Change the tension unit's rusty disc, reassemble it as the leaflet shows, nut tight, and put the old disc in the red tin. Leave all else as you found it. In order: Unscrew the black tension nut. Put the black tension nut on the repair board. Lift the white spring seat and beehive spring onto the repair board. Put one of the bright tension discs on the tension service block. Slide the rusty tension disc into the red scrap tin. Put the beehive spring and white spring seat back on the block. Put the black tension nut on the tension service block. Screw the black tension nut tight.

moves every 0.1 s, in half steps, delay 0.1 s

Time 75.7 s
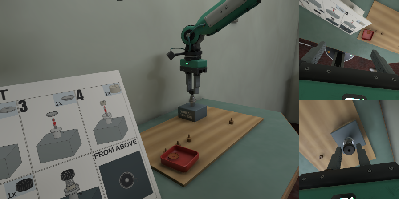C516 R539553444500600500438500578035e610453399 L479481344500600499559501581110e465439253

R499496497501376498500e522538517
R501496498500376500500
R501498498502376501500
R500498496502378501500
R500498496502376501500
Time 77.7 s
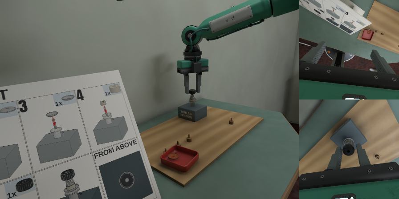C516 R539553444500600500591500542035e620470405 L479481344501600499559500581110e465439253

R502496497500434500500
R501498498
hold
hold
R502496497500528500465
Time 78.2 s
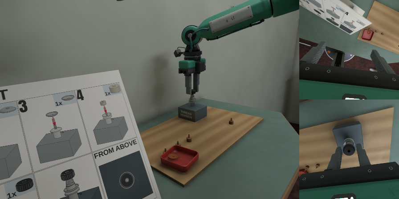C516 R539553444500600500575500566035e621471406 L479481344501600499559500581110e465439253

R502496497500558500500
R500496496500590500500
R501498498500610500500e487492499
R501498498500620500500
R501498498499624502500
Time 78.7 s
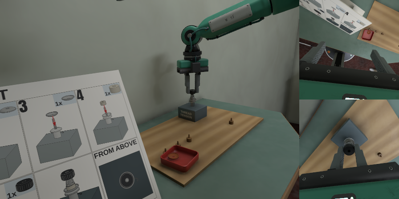C516 R539553444500600500600500491026e619468405 L479481344501600499559500581110e465439253

R502498497499624502500
R502498497499622502500
R502498497499624502500
R502498497499624502500e484484496
R502498497499626502500
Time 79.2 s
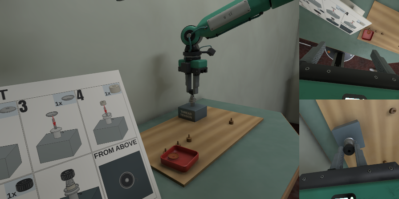C516 R539553444500600500536500407026e616462403 L479481344501600499559500581110e465439253

R502498497499626502500
R502498497497624501500
R500498496498624499500
R500498496498626499500
R500498496497624501500e471478490
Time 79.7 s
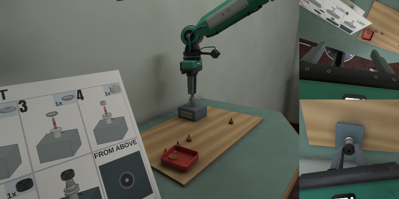C516 R539553444500600500431500427026e610455400 L479481344500600499559501581110e465439253

R500498496497624501500
R500498496497622501500
R500498496497624501500e470480488
R500498496499626502500e484494496
R500498496499624502500e493502500
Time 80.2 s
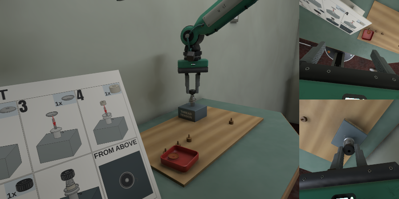C516 R539553444500600500405500530026e604449397 L479481344501600499559500581110e465439253

R500498496499624502500e498506503
R500498496499624502500e501510505
R500498496499622502500e498506503
R500498496498616503500e496504502
R499498495499602502500
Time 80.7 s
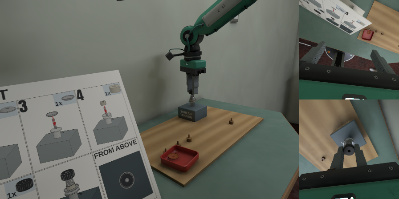C516 R539553444500600500483500599026e604448397 L479481344501600499559500581110e465439253

R500498496499564502500e485498498
R500498496500524500500
hold
hold
R500498496500472500510
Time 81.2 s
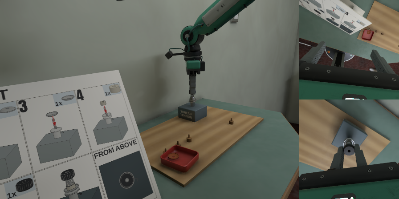C516 R539553444500600500512500599026e603447396 L479481344501600499559500581110e465439253

R500498496500440500500
R499498497502408501500
R501496498502390501500
R501496498503378499500e529540521
R501498498501378498500
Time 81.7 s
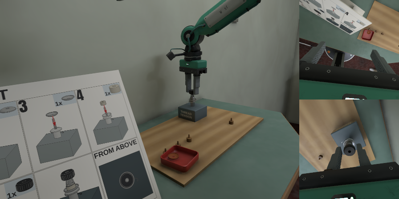C516 R539553444499600500436499577036e610453400 L479481344501600499559500581110e465439253

R501498498501376498500
R501496498502376501500
R502498497502374501500
R502498497503376499500e515534513
R499498497503376499500
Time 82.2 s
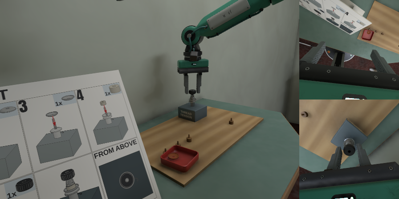C516 R539553444500600500403500476036e616461403 L479481344501600499559500581110e465439253

R501498498500376500500
R499496497500376500500
R502496497500376500500
R502498497503374499500e507526508
R501498498503376499500
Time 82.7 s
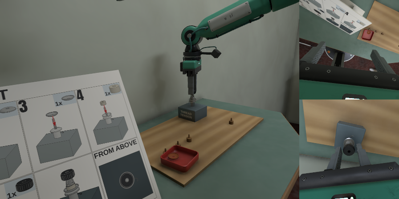C516 R539553444500600500480500402036e619467405 L479481344501600499559500581110e465439253

R502498497500378500500
R499496497500376500500
R499496497502376501500
R499496497503376499500e495502501
R502498497501376498500
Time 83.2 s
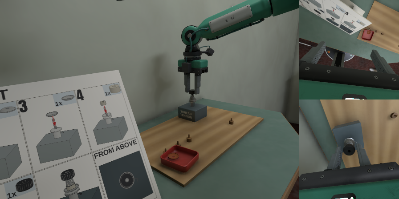C516 R539554444500600500579500439036e620470405 L479481344501600499559500581110e465439253

R502498497501376498500
R502498497500376500500e495502501
R501496498500380500500
R499496497502386501500
R499498497503400499500
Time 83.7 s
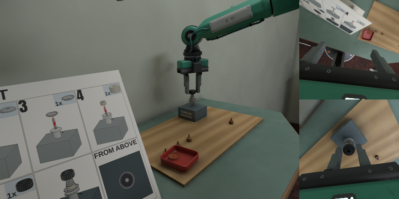C516 R539553444500600500591500542036e621471406 L479481344501600499559500581110e465439253

R502498497501436498500
hold
R501496498500496500500
R499496497
hold
R499498497500506500464
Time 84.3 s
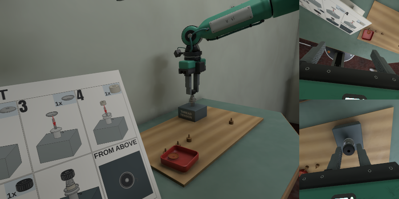C516 R539553444500600500575500566036e621471406 L479481344501600499559500581110e465439253

R501498498500528500500
R501498498500556500500
R501498498500588500500
R501498498499610502500
R502498497499620502500e488488498
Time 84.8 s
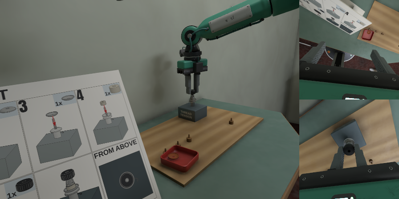C516 R539554444500600500597500524025e619469405 L479481344501600499559500581110e465439253

R502498497499624502500
R502498497499624502500
R502498497499626502500e484482496
R502498497500626500500
R502498497500626500500
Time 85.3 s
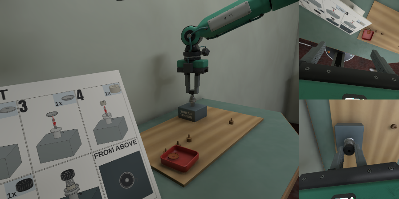C516 R539554444500600500564500423025e617463404 L479481344501600499559500581110e465439253

R502498497499624502500e481484496
R502498497499624502500
R502498497497624501500
R500498496498624499500
R500498496498626499500
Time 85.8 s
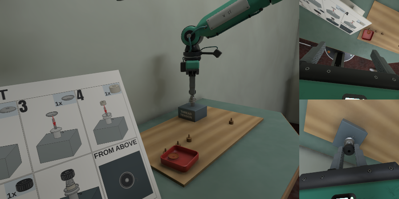C516 R539554444500600500459500409025e612457401 L479481344500600499559500581110e465439253

R500498496497626501500
R500498496497626501500e468476488
R500498496497624501500
R500498496499624502500e469482489
R500498496499624502500e484494496
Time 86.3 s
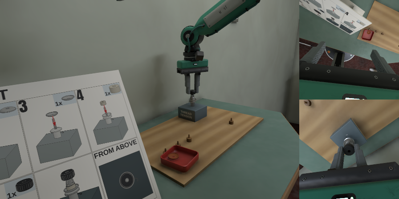C516 R539554444500600500400500498025e605449397 L479481344500600499559501581110e465439253

R500498496499622502500e493502500
R500498496499624502500e498506503
R500498496499624502500e495506504
R500498496499622502500e495506504
R500498496499616502500e495508504
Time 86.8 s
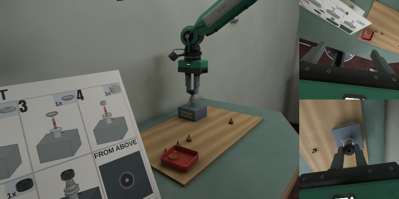C516 R539554444500600500454500589025e604449397 L479481344500600499559501581110e465439253

R500498496499602502500
R500498496499562502500
hold
hold
hold
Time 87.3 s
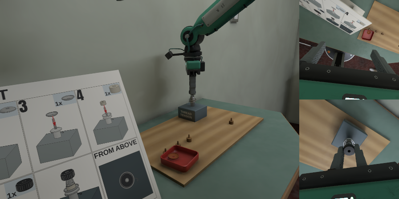C516 R539554444500600501512499599025e602447396 L479481344501600499559500581110e465439253

R500498496500472500510
R500498496500442500500e518526517
R499498497500410500500
R501498498500388500500
R501498498502376501500
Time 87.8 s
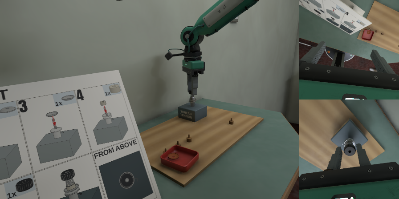C516 R539554444500600500465500593035e608452399 L479481344501600499559500581110e465439253

R501496498502378501500
R499496497503378499500e521538516
R499496497503376499500
R502498497501374498500
R502498497500376500500
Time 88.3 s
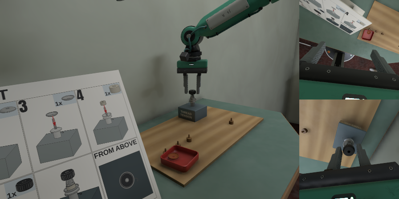C516 R539554444500600500400500509035e615460402 L479481344501600499559500581110e465439253

R501498498500378500500
R502498497502376501500e509530512
R499496497502376501500
R500498496503376499500
R501498498503374499500e502524508
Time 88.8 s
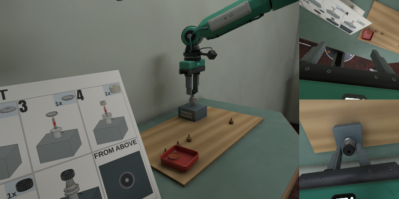C516 R539554444500600500448499414035e618466404 L479481344500600499559500581110e465439253

R502496497501376498500
R502498497500378500500
R499496497500378500500
R499498497500376500500
R499496497502376501500e495502501
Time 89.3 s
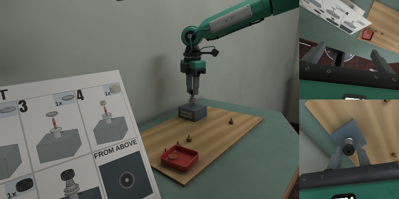C516 R539554444500600500555500416035e620470405 L479481344501600499559500581110e465439253

R502498497503378499500
R502496497503376499500
R502498497501376498500e492502502
R499498497500378500500
R499496497500384500500
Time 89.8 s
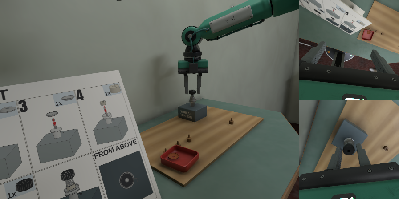C516 R539554444500600500599500512035e620470406 L479481344500600499559500581110e465439253

R502498497501398498500
R501496498501438498500
R501498498500476500500
hold
hold
